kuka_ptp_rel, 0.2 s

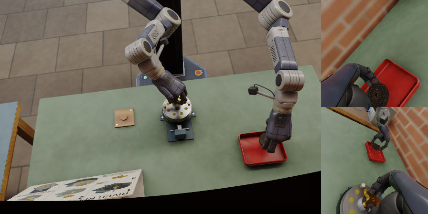R joints -54 59 59 87 -18 -99 -61, 525 17 138, 0 0 -100, 57 82 0, 16, tips 15 33 123, 24 64 125, 6 64 124, -10 43 56, -22 42 51. L joints 41 67 -67 49 67 -55 -15, 682 332 57, 0 0 -100, -97 26 0, 48, tips 16 -15 124, 24 -78 126, 6 -79 125, -10 -43 56, -22 -42 51. Torso joints 553. Base. Camera 1065 21 1023, -50 -6 -87, 4 99 -9

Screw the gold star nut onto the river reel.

R: PTP_REL {A1 -0.05, A2 -0.28, A3 0.12, A4 -0.25, A5 0.21, A6 0.45, A7 0.03}
R: GRIP(1.5)
L: GRIP(32.9)
